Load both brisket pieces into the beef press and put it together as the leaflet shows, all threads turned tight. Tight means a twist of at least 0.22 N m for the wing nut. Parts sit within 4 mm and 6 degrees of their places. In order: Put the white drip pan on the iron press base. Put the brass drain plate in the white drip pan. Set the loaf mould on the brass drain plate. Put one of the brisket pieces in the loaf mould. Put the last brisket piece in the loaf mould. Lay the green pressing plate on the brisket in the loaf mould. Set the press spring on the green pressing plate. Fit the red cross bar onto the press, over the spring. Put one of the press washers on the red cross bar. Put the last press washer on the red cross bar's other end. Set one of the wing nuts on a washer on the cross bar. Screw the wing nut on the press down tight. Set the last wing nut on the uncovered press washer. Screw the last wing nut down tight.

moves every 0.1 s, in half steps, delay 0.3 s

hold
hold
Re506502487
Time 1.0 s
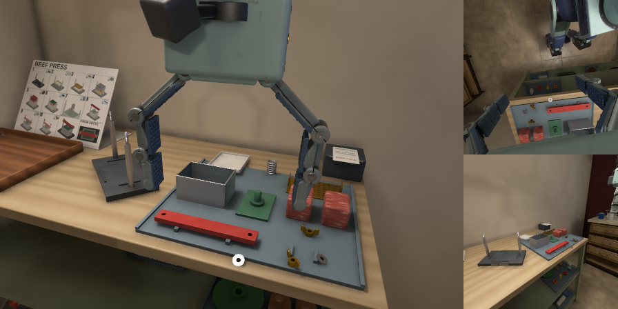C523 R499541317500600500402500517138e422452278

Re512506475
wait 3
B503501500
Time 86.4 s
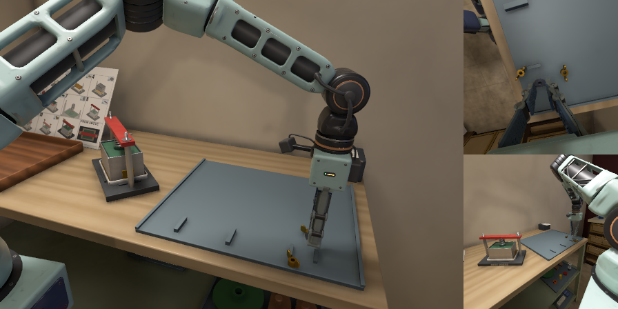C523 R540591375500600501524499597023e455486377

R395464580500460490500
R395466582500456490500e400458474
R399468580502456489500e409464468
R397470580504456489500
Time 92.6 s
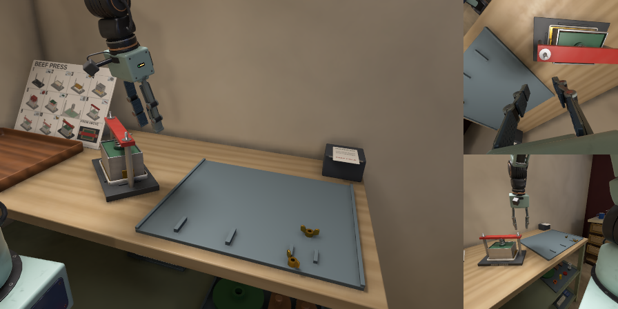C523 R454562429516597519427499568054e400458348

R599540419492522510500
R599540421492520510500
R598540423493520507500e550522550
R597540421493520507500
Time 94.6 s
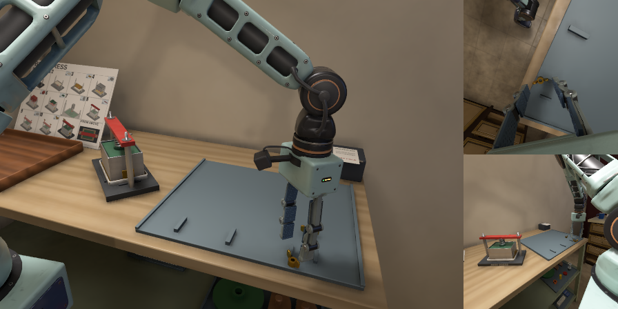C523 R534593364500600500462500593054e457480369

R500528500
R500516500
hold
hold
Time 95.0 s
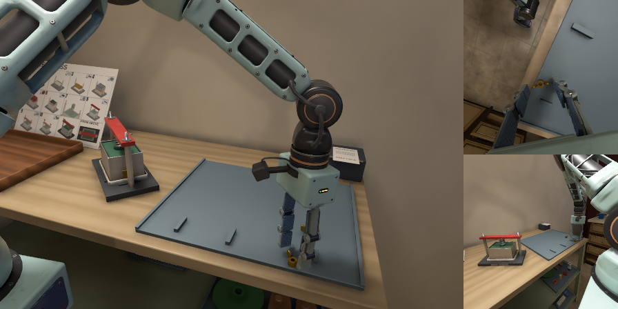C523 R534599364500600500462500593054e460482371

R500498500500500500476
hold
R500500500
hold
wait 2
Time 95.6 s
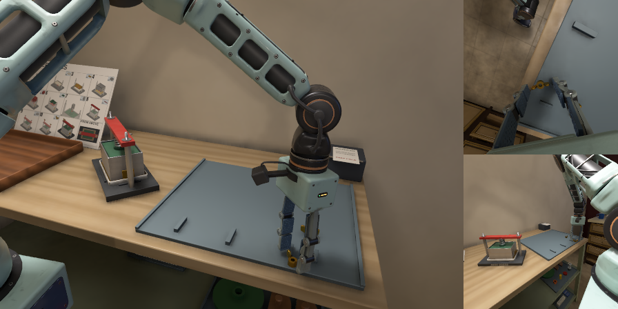C523 R534600364500600500462500593052e460482371

hold
hold
hold
hold
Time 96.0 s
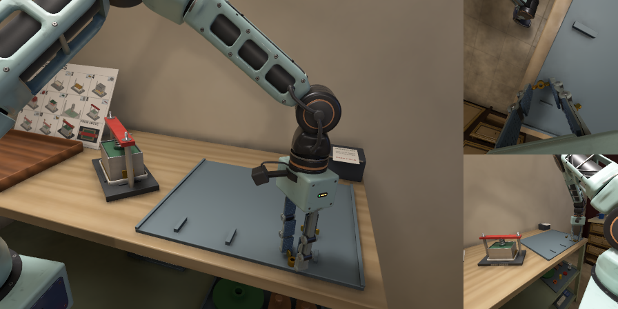C523 R534600364500600500462500593040e460482371

R496482503
R487462508500498500500
R462448527500490500500
R437446546500482500500
R417450560500472500500e417454491
R406454566500462500500e416456483
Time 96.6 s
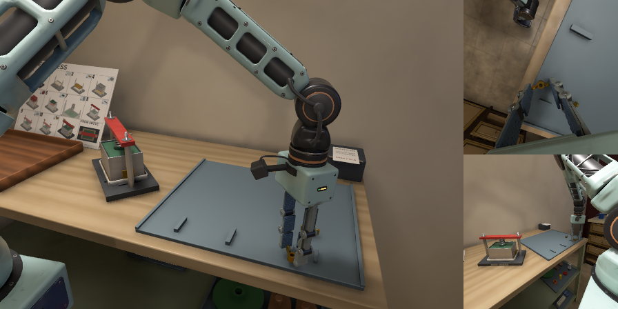C523 R530593367500600501459500591040e454478369

R402460567500456502500e422458474
R400462567498450502500
R402466567498448502500
R402464567500446502500
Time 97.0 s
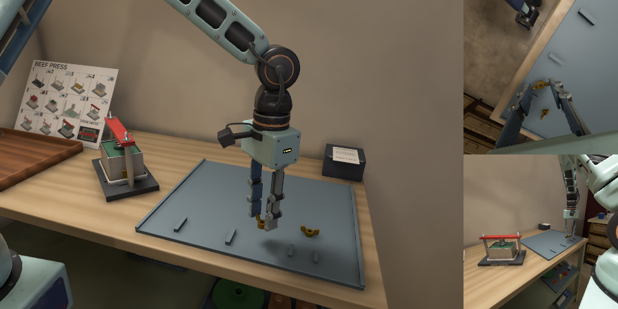C523 R513583379501600501440500580040e436467365

R401462567500446502500
R399460567500446502500
R400460565500448502500
R402460565500452502500
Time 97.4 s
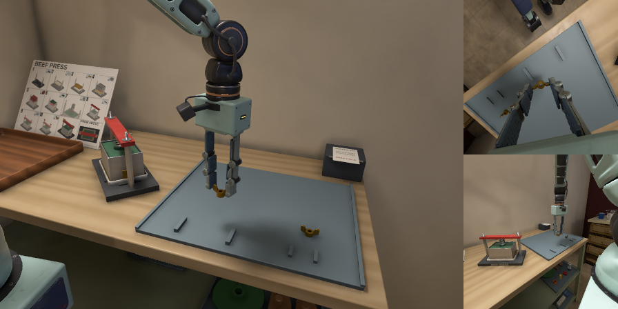C523 R488574395501600501411500546040e423460355

R402458563500458502500
R402458565500466500500e473496487
R400456565500476500500
R402460565500486502500
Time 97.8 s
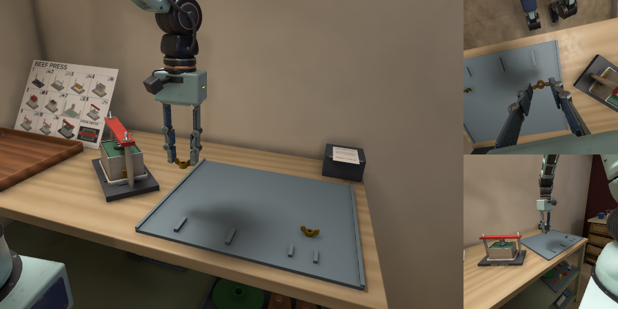C523 R469567407500600501401500514040e417456347

R410466561
R419474556
R437486544
R461498530
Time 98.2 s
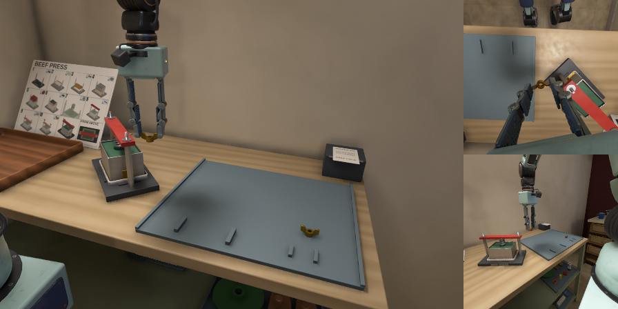C523 R448557421500600501400500498040e411457347

R482504513
hold
R500500498
hold
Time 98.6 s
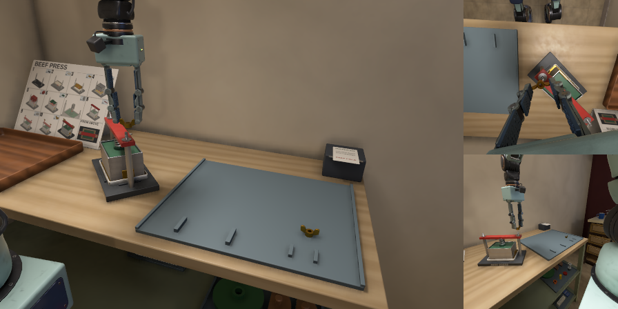C523 R436555430500600500400500498040e408458350

hold
hold
R501506494
R500510488
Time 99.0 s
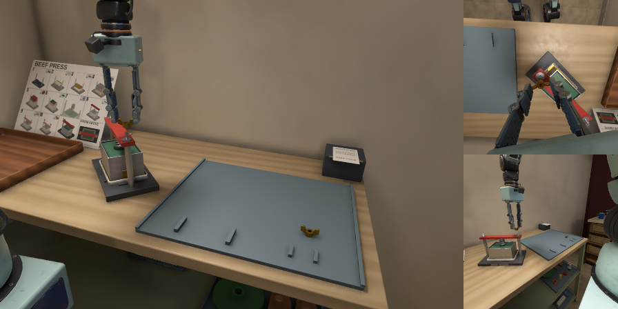C523 R435555430500600501400500498040e408458350

R500512490
R499510496
R500512500
R500510500
R500506500
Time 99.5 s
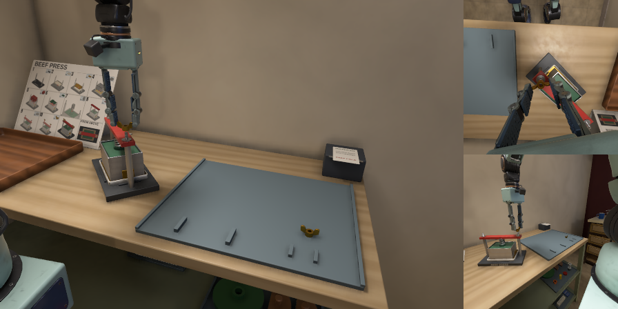C523 R436557428500600501400500498040e409458349

hold
hold
hold
R500508500
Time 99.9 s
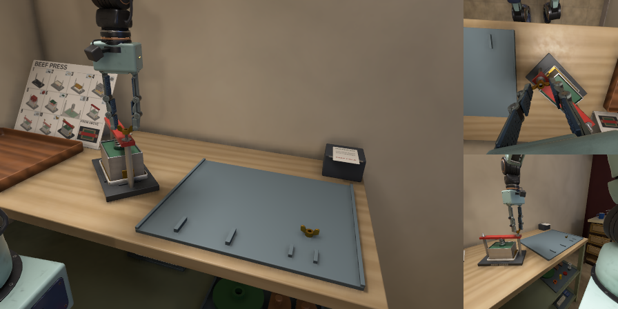C523 R435559428500600501400500498040e408458350

R500514500
R500514500
R500508500500506500500
R500504500500544500500e485504505
R500502500500582500500
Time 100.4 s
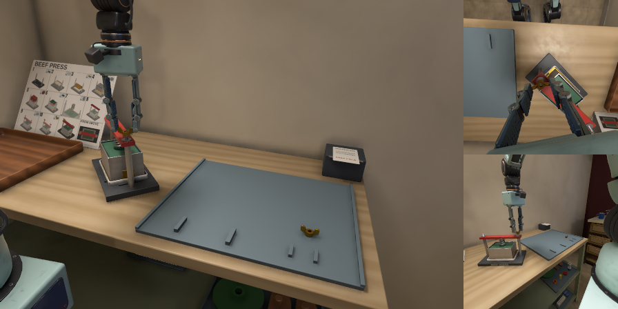C523 R435561428500600501400500498040e408458351

R500502500500600500500
R500502500502606500500
R498502500502606500500e470508505
R498502500502604500500
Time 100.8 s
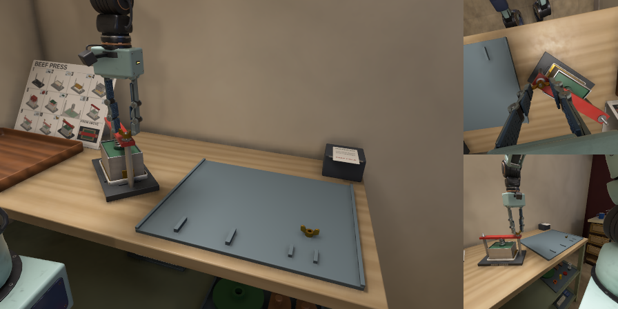C523 R436561428500600501412500547040e405459352

R498502500500604500500
R498502500500598502510
R498502500502560500500
hold
